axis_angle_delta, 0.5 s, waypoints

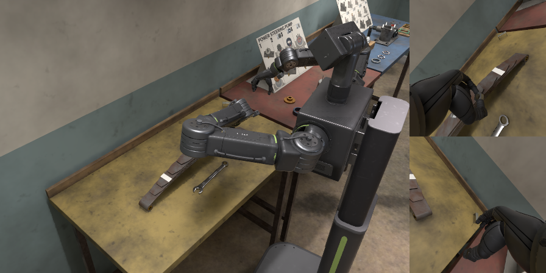R 433 -327 162, 0 0 -100, 99 10 0, 58, tips 12 4 105, 18 75 105, 4 74 105, -10 75 102, -23 76 91. L 425 17 136, 0 -1 -100, -91 41 0, 7, tips 15 -25 90, 15 -51 92, 5 -38 54, -8 -35 48, -18 -35 44. Base. Camera -122 1065 1038, 42 -67 -61, -85 -53 1

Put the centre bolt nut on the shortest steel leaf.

right position: 0.0 0.0 0.0; rotation: 0.50 0.24 -0.83 0.1; gripper: 5.8; thumb: 0.0 0.0 0.0; index: 0.0 0.0 0.0; ring: 0.0 0.0 0.0; little: 0.0 0.0 0.0
left position: 3.5 7.9 0.9; rotation: 0.03 0.00 1.00 24.4; gripper: 0.0; thumb: 0.0 -0.4 -0.1; index: 0.1 0.4 -0.1; middle: 0.0 0.0 0.0; ring: 0.0 0.1 0.1; little: 0.0 0.0 0.0
base: 0.0 0.0 0.0
